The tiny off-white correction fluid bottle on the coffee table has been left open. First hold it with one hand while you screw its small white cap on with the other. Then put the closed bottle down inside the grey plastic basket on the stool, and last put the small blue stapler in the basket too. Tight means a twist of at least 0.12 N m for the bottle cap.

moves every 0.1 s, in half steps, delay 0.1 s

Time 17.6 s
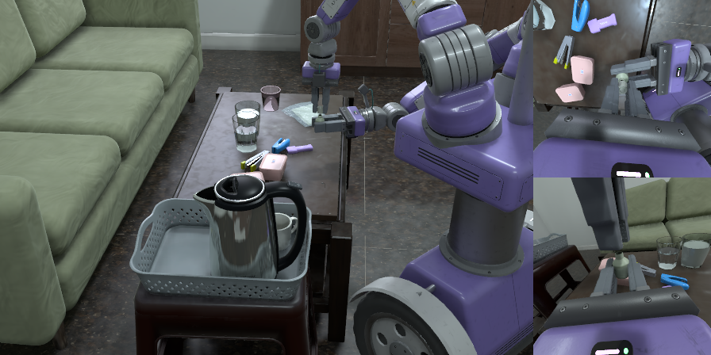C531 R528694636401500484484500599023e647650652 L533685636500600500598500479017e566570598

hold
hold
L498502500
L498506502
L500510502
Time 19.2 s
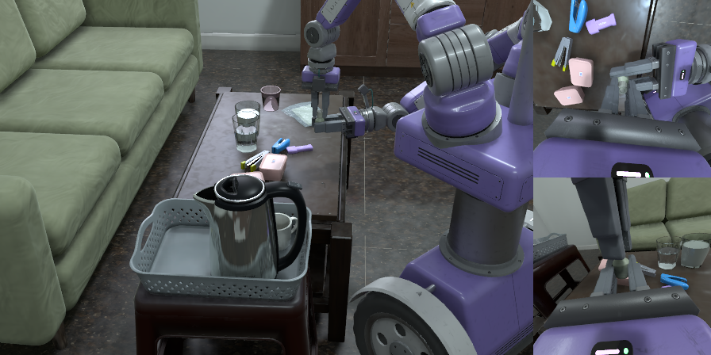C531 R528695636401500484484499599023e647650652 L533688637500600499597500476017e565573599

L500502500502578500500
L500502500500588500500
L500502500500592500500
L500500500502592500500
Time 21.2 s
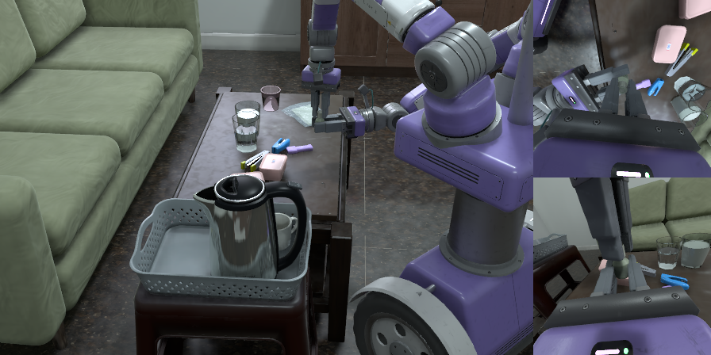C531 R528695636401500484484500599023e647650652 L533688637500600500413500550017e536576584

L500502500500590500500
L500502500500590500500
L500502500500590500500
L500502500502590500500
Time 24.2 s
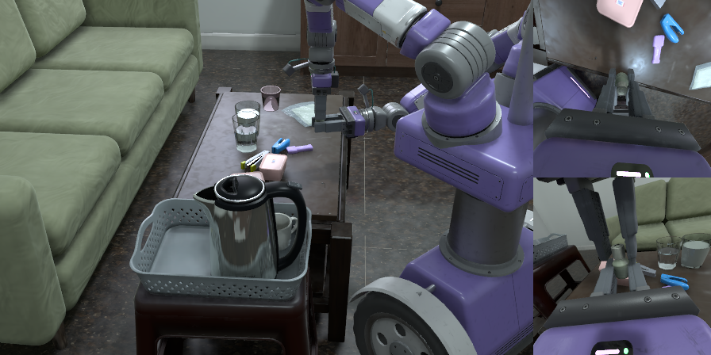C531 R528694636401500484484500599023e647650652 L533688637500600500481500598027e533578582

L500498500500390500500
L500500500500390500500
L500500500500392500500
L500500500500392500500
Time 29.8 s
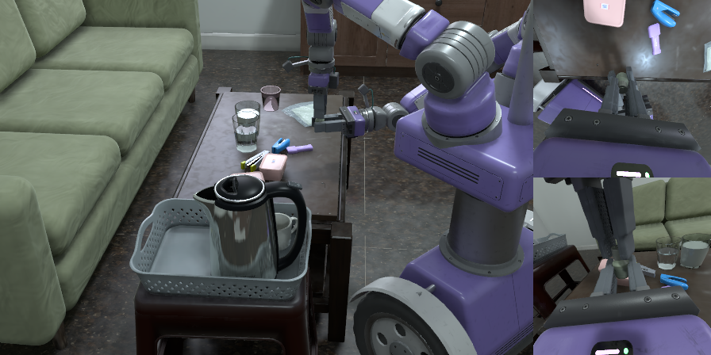C531 R528694636401500484484499599023e647651651 L533688637500600500538500592017e529581579

L500500500502552500500
L500500500500548500500
L500500500500544500500
L500500500500538500500
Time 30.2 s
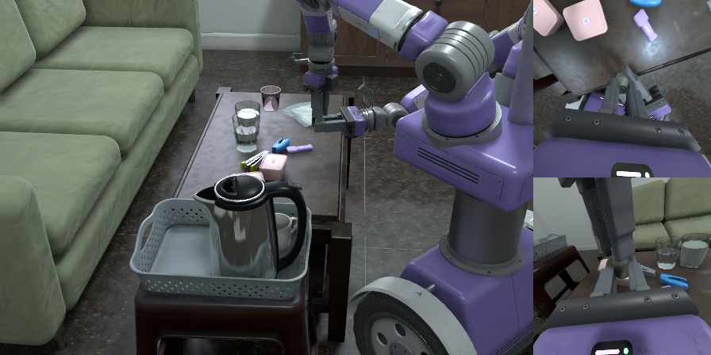C531 R528694636401500485485500599023e647651651 L533688637500600500568500573017e527583578

L500500500500522500500
L500500500500508500500
hold
hold
R500500498500498500521
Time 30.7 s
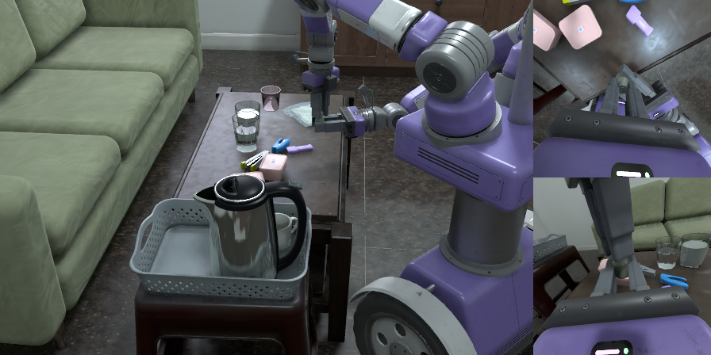C531 R528694636401500484484500599023e647651651 L533688637500600500575500566017e527583578

hold
hold
hold
hold
L500500500
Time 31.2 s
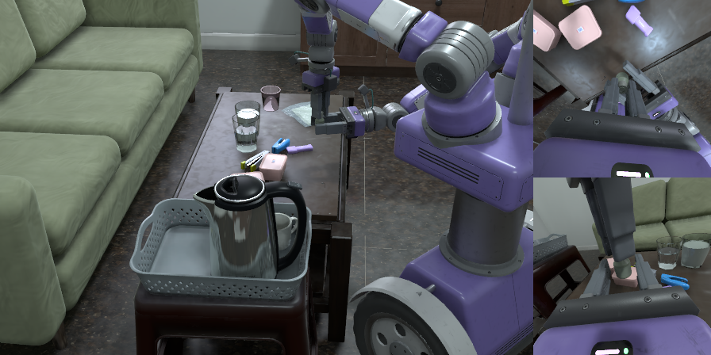C531 R528694636401500484484500599044e647651652 L533688637500600500575500566017e527583578

L496488500500496500500
L488468499500490500500
R510500503 L475450488500484500500
R529500506 L462440475500478500500
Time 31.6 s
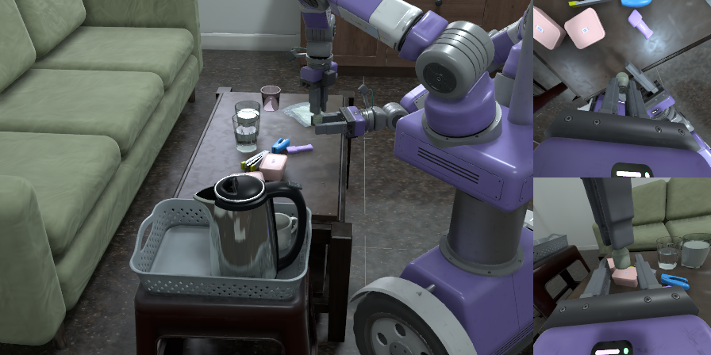C531 R529694636401500484484500599044e647650652 L530682636500600500571500571017e526579575

R543500507 L448446452500474500500
R553500510 L434468425500476500500
R557500509 L427484410500476498500e472474420
R557500509 L424488406500476498500
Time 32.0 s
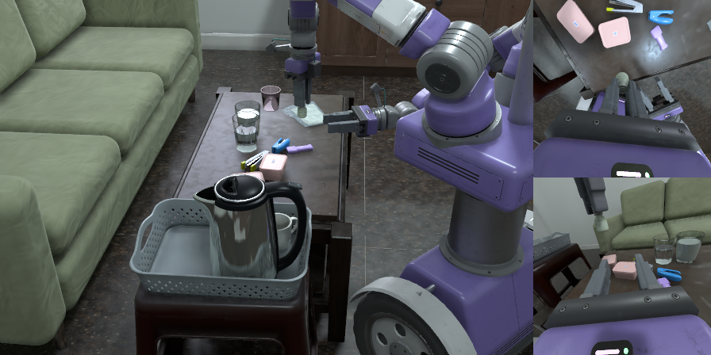C531 R540694638401500484484500599044e657648654 L516673621500600500556500583017e522571560

R553500508 L424488404500478500500
R547500508 L426488404498478500500
R531500506 L426490404498478500500
R512500501 L424490406500476500500
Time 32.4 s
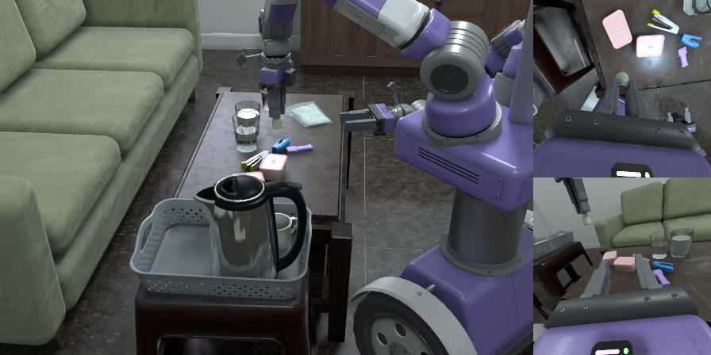C531 R550695639401500484484500599044e664645655 L499671599500600500541500591017e519566544

L424488406500476500500
L426488404498478500500
L428490401498476500500
L432492401500476500500
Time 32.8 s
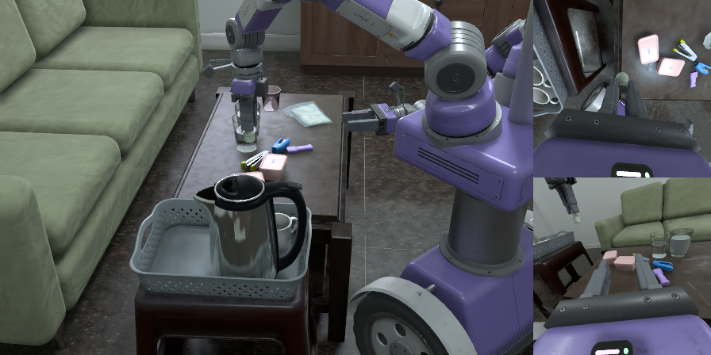C531 R551694639401500484484500599044e664645655 L485669580500600500526500597017e519564534

L434492397500476502500
L439494395500474502500
L445496392500474500500
L449498390500474500500
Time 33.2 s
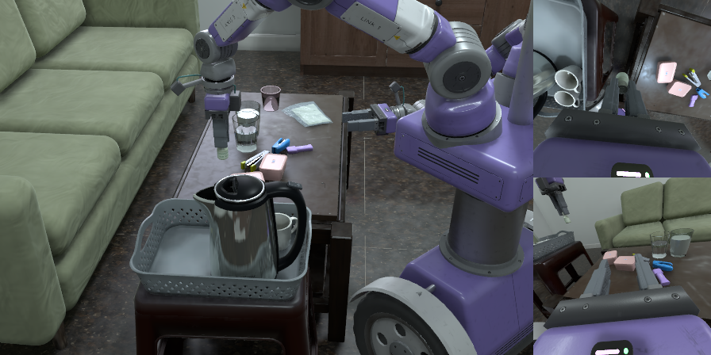C531 R550694639401500484484500599044e664645655 L469667554500600500503500600017e519565520

L453500389500474500500
L457500387500472500500
L461502385498472500500
L464504382498472500500
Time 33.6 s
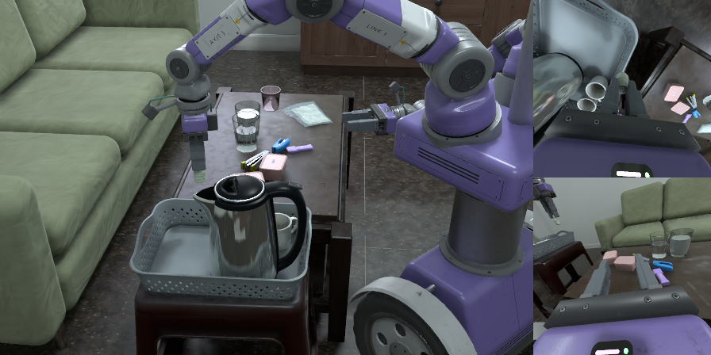C531 R550694639401500484484500599044e664645655 L459667529500600500482500598017e519568510

L467504384500472500500
L467504386500472500500
L468508400500476502500
L472516422500484502500
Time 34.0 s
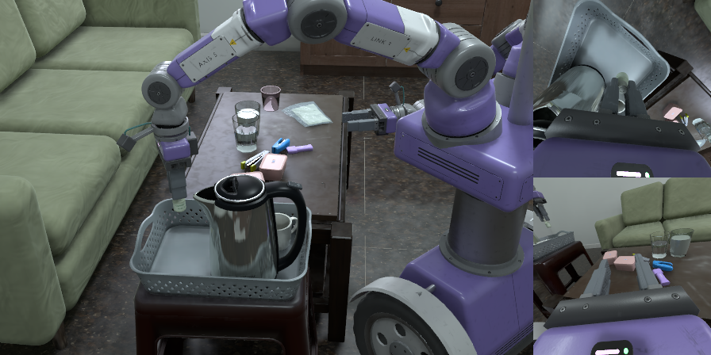C531 R550694639401500484484500599044e664645655 L452668504500600500462500593017e518575502

L475522442
L479524458498498500500
L486518473
L493508491
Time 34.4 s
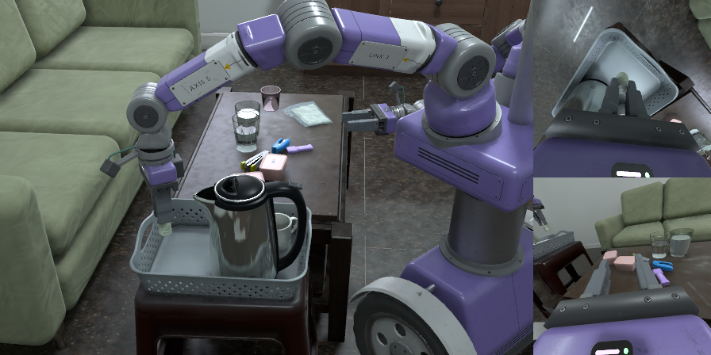C531 R550694639401500484484500599044e664645655 L447673494500600500459500591017e516584499

hold
L500500502
hold
L500500500
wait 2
L500518500
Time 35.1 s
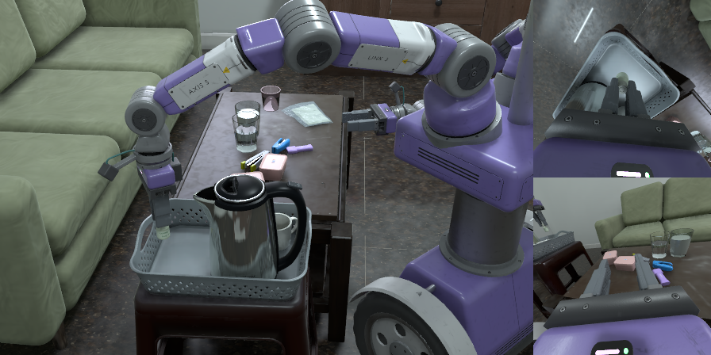C531 R550694639401500484484500599044e664645655 L447673494500600500459500591017e516584500

L500538500
R500500500 L500558500
L500566500
L500566502
